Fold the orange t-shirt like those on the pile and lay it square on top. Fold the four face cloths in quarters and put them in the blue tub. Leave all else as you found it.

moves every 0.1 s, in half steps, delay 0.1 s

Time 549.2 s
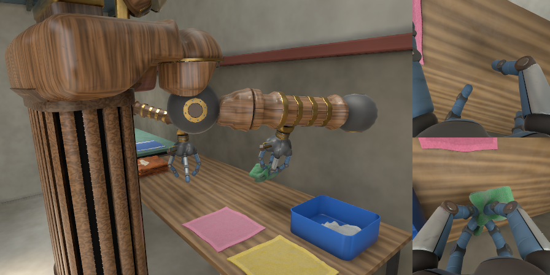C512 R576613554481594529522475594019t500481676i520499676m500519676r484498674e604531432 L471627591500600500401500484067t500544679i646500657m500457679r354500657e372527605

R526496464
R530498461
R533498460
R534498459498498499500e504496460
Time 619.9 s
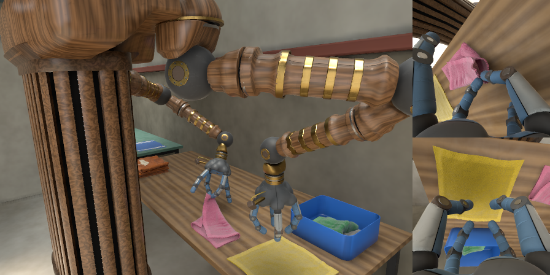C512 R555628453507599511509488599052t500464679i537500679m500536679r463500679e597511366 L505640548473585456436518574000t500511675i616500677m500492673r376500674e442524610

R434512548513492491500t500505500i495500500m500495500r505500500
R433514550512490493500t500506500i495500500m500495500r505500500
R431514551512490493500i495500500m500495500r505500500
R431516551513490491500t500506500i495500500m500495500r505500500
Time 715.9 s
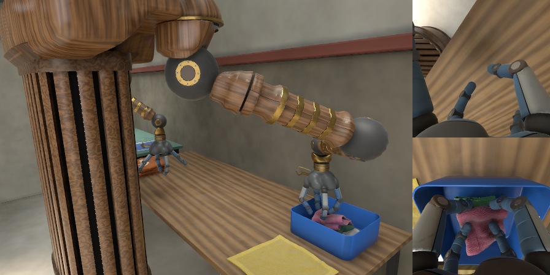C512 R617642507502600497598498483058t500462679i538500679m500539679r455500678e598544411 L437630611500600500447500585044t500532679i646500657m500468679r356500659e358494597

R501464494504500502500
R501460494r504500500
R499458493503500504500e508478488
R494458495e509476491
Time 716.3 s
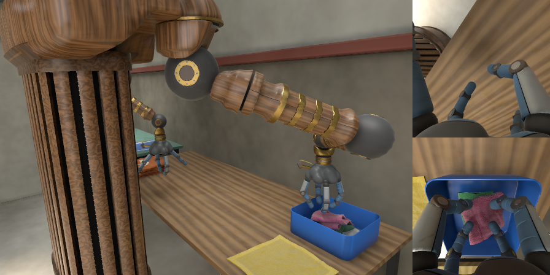C512 R617634506501600500599499483058t500461679i538500679m500539679r461500678e599541407 L437629611500600500447500585044t500532679i646500657m500468679r356500659e358494597

R493458492e508478488
R489460490
R488464488
R486472489
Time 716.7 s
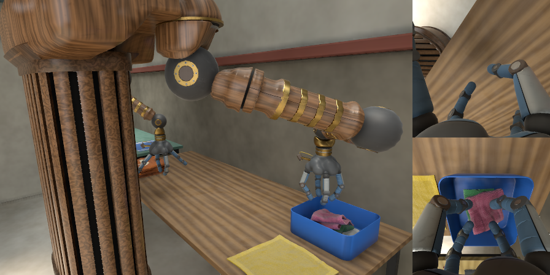C512 R615625505500600500599500483058t500461679i538500679m500539679r461500679e601536403 L437629611500600500447500585044t500532679i646500657m500468679r356500659e358494597

R489480490
R495490493
hold
hold
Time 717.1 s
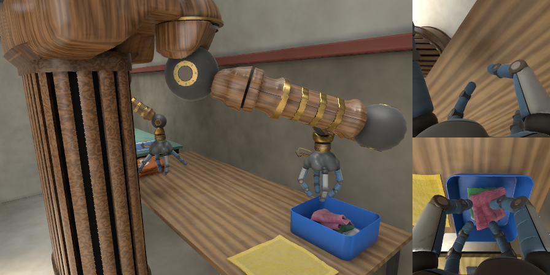C512 R614621503500600500599500483058t500461679i538500679m500539679r461500679e601535401 L437629611500600500447500585044t500532679i646500657m500468679r356500659e358494597

R488500492t500497500i503500500m500502500r497500500
R477500482500502500500
R469502476t500495500i505500500m500505500r495500500e498498477
R467502473t500498500i503500500m500503500r497500500
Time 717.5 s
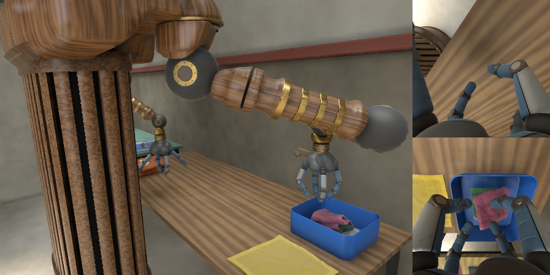C512 R610621501500600500598500482062t500459679i541500679m500541679r459500679e601535399 L437630611500600500447500585044t500532679i646500657m500468679r356500659e358494597

R463500471t500495500i506500500m500506500r494500500
R458502468500502500500t500498500i503500500m500503500r497500500
R454504466t500494500i506500500m500506500r494500500
R453504464t500498500i502500500m500502500r498500500e493504470
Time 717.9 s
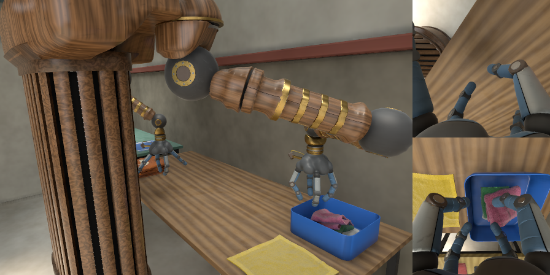C512 R602621495500600500598500481072t500455679i546500679m500546679r454500679e600536392 L437630611500600500447500585044t500532679i646500657m500468679r356500659e358494597

R451504463t500494500i506500500m500506500r494500500e492502467
R450506462499502502500t500498500i502500500m500502500r498500500e490506466
R449508459t500493500i507500500m500507500r493500500e488510465
R447510459500502500500t500498500i502500500m500502500r498500500e486512464
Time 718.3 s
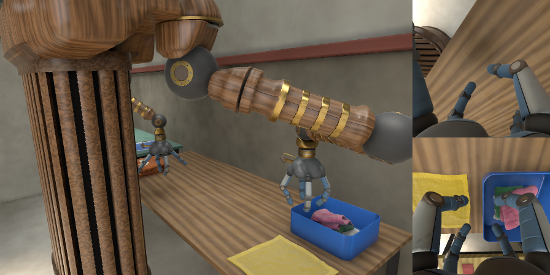C512 R592622487500600500598500480081t500450679i550500679m500550679r450500679e598537385 L437630611500600500447500585044t500532679i646500657m500468679r356500659e358493597

R447514459500502500500t500493500i507500500m500507500r493500500e484514468
R447522459t500498500i502500500m500502500r498500500e483516467
R449530459499502502500t500493500i507500500m500507500r493500500e482518469
R449536459t500498500i502500500m500502500r498500500
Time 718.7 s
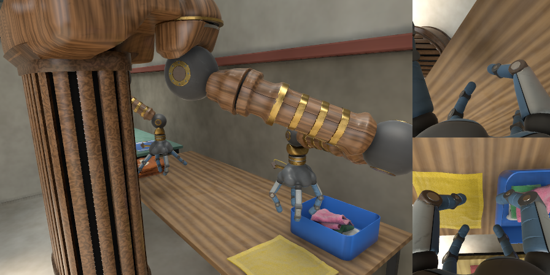C512 R580626478501600501598500479092t500444679i555500679m500556679r444500679e594540377 L437629611500600500447500585044t500532679i646500657m500468679r356500659e358494597

R450542460500502500500t500493500i507500500m500507500r493500500
R451544463500502500500t500498500i502500500m500502500r498500500
R455544465t500493500i507500500m500507500r493500500
R458544468499502502500t500499500i503500500m500502500r498500500e481520480
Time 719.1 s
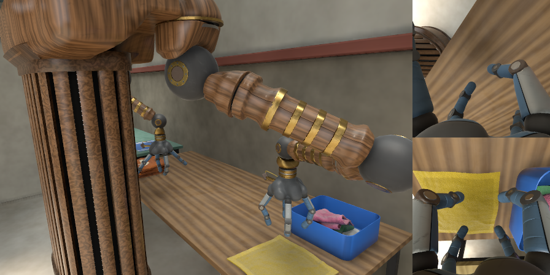C512 R570635470501600500597500478102t500439679i560500679m500561679r439500679e589546370 L437629611500600500447500585044t500532679i646500657m500468679r356500659e358494597

R462542473t500493500i508500500m500508500r492500500e484516483
R467540473t500498500i503500500m500503500r497500500e483516485
R469540476t500493500i507500500m500508500r492500500e483518485
R472540480t500498500i502500500m500502500r498500500e484520488
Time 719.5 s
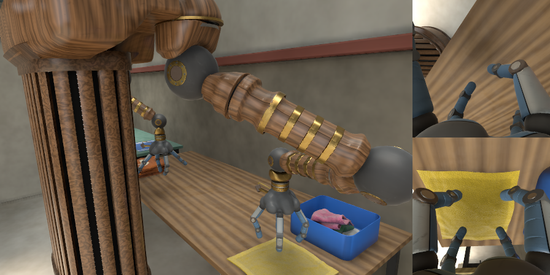C512 R562644464500600500597500477113t500433679i566500679m500566679r434500679e585550365 L437630611500600500447500585044t500532679i646500657m500468679r356500659e358494598

R477538482t500493500i507500500m500507500r493500500e486518491
R481536484t500498500i503500500m500502500r498500500e487514494
R484532488t500493500i508500500m500508500r492500500e489512495
R486526489t500495500e491510496
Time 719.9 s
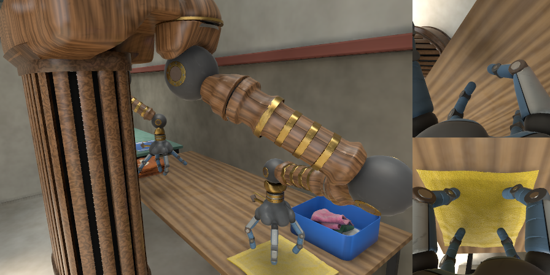C512 R557652461500600500597500477124t500428679i572500679m500571679r429500679e582554363 L437629611500600500447500585044t500532679i646500657m500468679r356500659e358494597

R492516494
R497506496
hold
hold
R500506500
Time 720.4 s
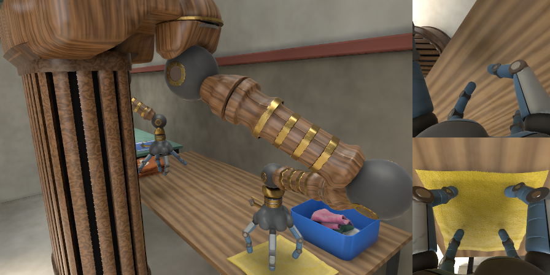C512 R556655460500600500597500477134t500423679i577500679m500577679r423500679e580555363 L437629611500600500447500585044t500532679i646500657m500468679r356500659e358494598

R500514500
R499518497
R499520497
R498520499
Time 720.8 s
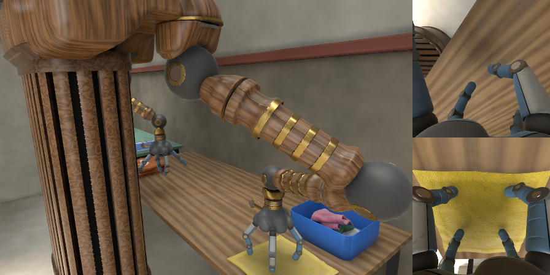C512 R556657460500600500597500477134t500423679i577500679m500577679r423500679e580556363 L437630611500600500447500585044t500532679i646500657m500468679r356500659e358494598

R498516499
R493510505
R489506513
R486506520
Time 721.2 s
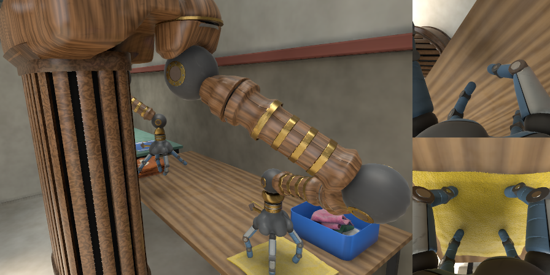C512 R556659460500600500597500477135t500423679i576501679m500578679r423500679e579558364 L437629611500600500447500585044t500532679i646500657m500468679r356500659e358494598

R484506523500498500500
R481506526t500499499i502499499e507514532
R479506530
R477506533500498500500t500498500
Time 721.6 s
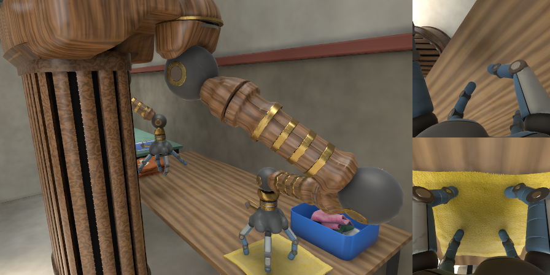C512 R553659465500600500597500477135t500424679i576501679m500578679r422500679e580561369 L437630611500600500447500585044t500532679i646500657m500468679r356500659e358494598

R476506535i502498500
R474504536502498501500i502498501
R474504536502496501500m501499501
R472506540i502499501
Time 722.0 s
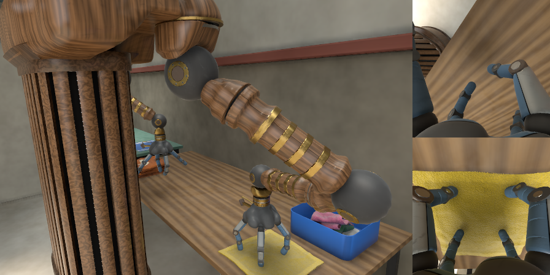C512 R548659472500600500598499479135t500423679i577500678m500578679r422500679e580566377 L437630611500600500447500585044t500532679i646500657m500468679r356500659e358494598

R473506538e499520544
R481506524m501499500
Ri503499500
Rr501499501
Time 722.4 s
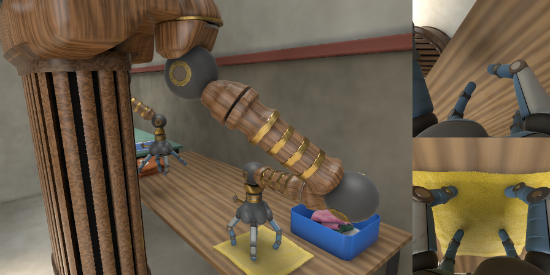C512 R543659480501600500598499480135t500423679i577500679m500577679r422500679e579569385 L437630611500600500447500585044t500532679i646500657m500468679r356500659e358494598

Rm501499500
R496506503
R487506518500498500500
R476506535502496501500
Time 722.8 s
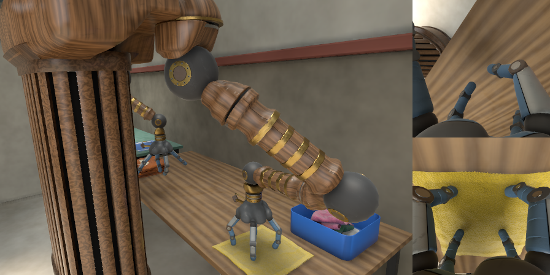C512 R543659480500600500598499480135t500423679i577500679m500577679r422500679e579569385 L437629611500600500447500585044t500532679i646500657m500468679r356500659e358494598

R470506543502496501500
R467506544
R467506544502498501500e491522551
R466506546502496501500r502499499e492520554
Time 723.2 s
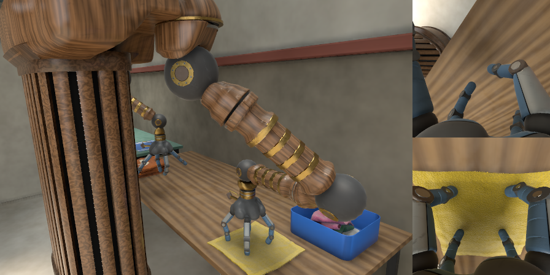C512 R538659488500600500598500482135t500423679i577500679m500577679r422500679e578574394 L437630611500600500447500585044t500532679i646500657m500468679r356500659e358494598

R466506546e488520552
R465506545502498501500e484520550
R467506544502496501500
R467506544m501500500
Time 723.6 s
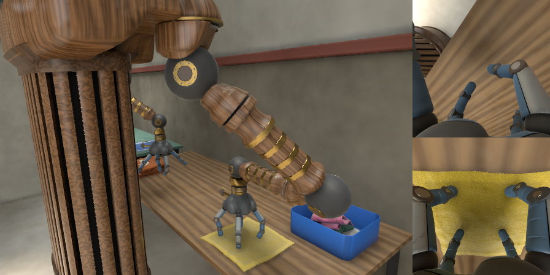C512 R531659498500600500599500484135t500422679i577500679m500577679r424500678e576578405 L437629611500600500447500585044t500532679i646500657m500468679r356500659e358494598

R467506544500496500500m500500501
R466506541m500499500r500500501
R466506541502498501500m500499500e483512548
R469506541502496501500e486508547
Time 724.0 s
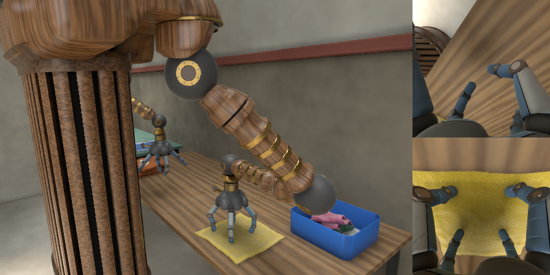C512 R524659508501600500599499486135t500423679i577500679m500578679r424500678e572582416 L437630611500600500447500585044t500532679i646500657m500468679r356500659e358494598

R470506539e484508546
R471506537i502500501r501499500
R473506533502498501500m500501500
R473506532502496501500
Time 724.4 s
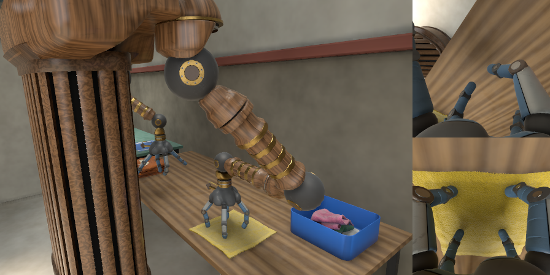C512 R518659516501600500599499488135t500423679i577500679m500577679r423500679e568584426 L437630611500600500447500585044t500532679i646500657m500468679r356500659e358494598

R474506530
R477506529t500500501
R479506525500498500500e489500532
R481506522i503499500e492498530
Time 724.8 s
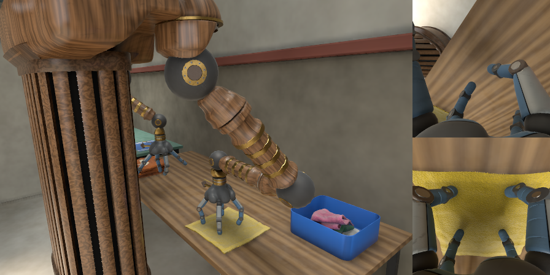C512 R513659523500600500599500489135t500423679i577501679m500578679r423500679e565585433 L437630611500600500447500585044t500532679i646500657m500468679r356500659e358494598

R481506520502498501500t500499500i503498500
R485506517m501500500
R491506509500498500500t500499499
Rt500499499m501499500
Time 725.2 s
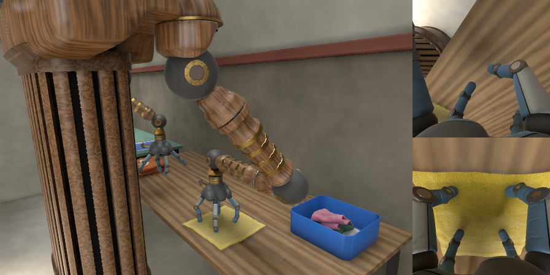C512 R510659528500600500600500491135t500423679i577500679m500578679r422500679e563585438 L437630611500600500447500585044t500532679i646500657m500468679r356500659e358494598

Ri503498499
hold
R499504497t500499500
R501490498i502499500m500500501
R501476498
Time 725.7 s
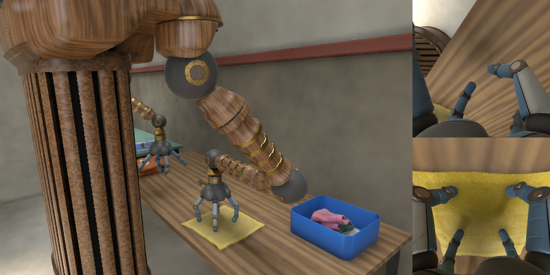C512 R509659528501600500600499491134t500423679i578499678m501577679r423500679e563585439 L437630611500600500447500585044t500532679i646500657m500468679r356500659e358494597

R505464498i499500500
R509460495500496500500t500497500i501501500m499503500r497501500e519484502
R515460492500490500500e526476502
R523462489500484500500r497501500e528474498
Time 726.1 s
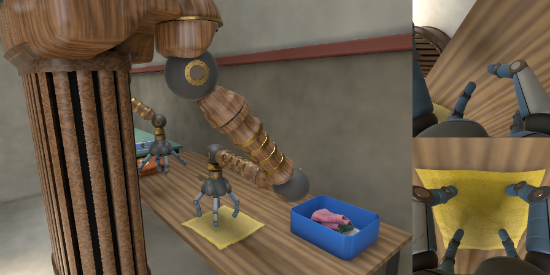C512 R510652528500600500600500492136t500422679i579499678m500577679r423499679e565583439 L437630611500600500447500585044t500532679i646500657m500468679r356500659e358494597

R533462487500482500500t500497500i503501500m500504499r496500500e533474492
R541464484499482502500t500498500i502500500r497500500e537472484
R552468481499484502500t500495500i505500500m500505500r494500500e538470476
R558474477500484500500t500499500i502500500m500501500r498500500e536468471
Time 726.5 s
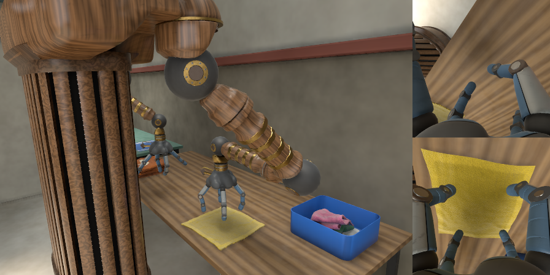C512 R517644525500600500600500505144t500418679i582500679m500582679r419500679e572577437 L437630611500600500447500585044t500532679i646500657m500468679r356500659e358494597

R561482476500484500500t500494500i506500500m500506500r494500500e535470468
R560486478498486499500t500499500i501500500m500501500r499500500
R553492479498488499500t500494500i506500500m500506500r494500500
R543498481500490500500i505500500m500505500r495500500
